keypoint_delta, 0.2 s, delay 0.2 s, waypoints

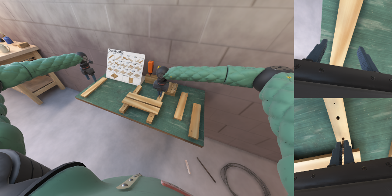R 107 564 582, 0 100 0, 92 0 -39, 6. L -522 545 771, 0 100 0, 92 0 -38, 74. Base. Head 11 45. Camera 639, 0 72 70, 100 0 0

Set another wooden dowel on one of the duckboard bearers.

R500502500506500498494500502 L501501500499500498499500500 B500500500 E500500
